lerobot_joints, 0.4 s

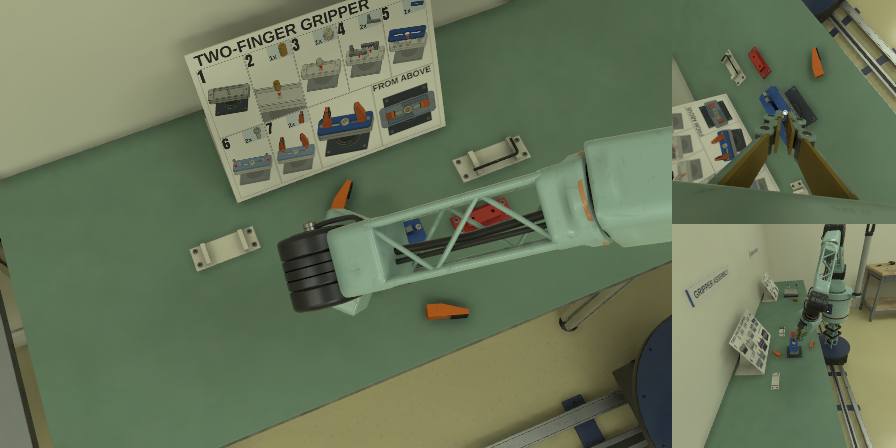R joints -33 55 71 -23 72 36, 838 373 144, 0 -45 -89, -14 89 -44, 8. Torso joints 164. Base. Camera 680 740 1244, 20 -31 -93, -85 -52 -1
{"j1.pos": -33.0, "j2.pos": 54.6, "j3.pos": 70.8, "j4.pos": -23.3, "j5.pos": 71.5, "j6.pos": 35.8, "grip.pos": 5, "t1.pos": 164.1, "forward.pos": 0.0, "left.pos": 0.0, "turn_left.pos": 0.0}

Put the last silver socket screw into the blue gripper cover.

{"j1.pos": -31.0, "j2.pos": 57.7, "j3.pos": 62.2, "j4.pos": -17.6, "j5.pos": 77.7, "j6.pos": 13.8, "grip.pos": 0, "t1.pos": 164.1, "forward.pos": 0.0, "left.pos": 0.0, "turn_left.pos": 0.0}
